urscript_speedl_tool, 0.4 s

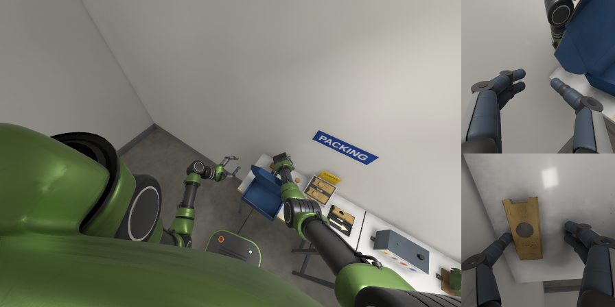R 317 944 469, 0 100 0, -60 0 -80, 84, tips 0 -52 146, 12 50 147, -12 50 147. L 33 764 416, 82 15 55, 30 71 -64, 40, tips 0 29 146, 12 -28 146, -12 -28 146. Base. Camera 964, 0 84 54, 100 0 0

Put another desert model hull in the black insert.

speedl(in_tool([0.000, 0.000, 0.000, 0.00, 0.00, 0.00]), a=5) # right
rq_move(115) # right
set_thumb([0.000, 0.013, 0.000]) # right
set_index([0.000, -0.013, 0.000]) # right
set_middle([0.000, -0.013, 0.000]) # right
speedl(in_tool([0.000, 0.000, 0.000, 0.00, 0.00, 0.00]), a=5) # left
rq_move(174) # left
set_thumb([0.000, 0.000, 0.000]) # left
set_index([0.000, 0.000, 0.000]) # left
set_middle([0.000, 0.000, 0.000]) # left
set_base([0.000, 0.000, 0.000])
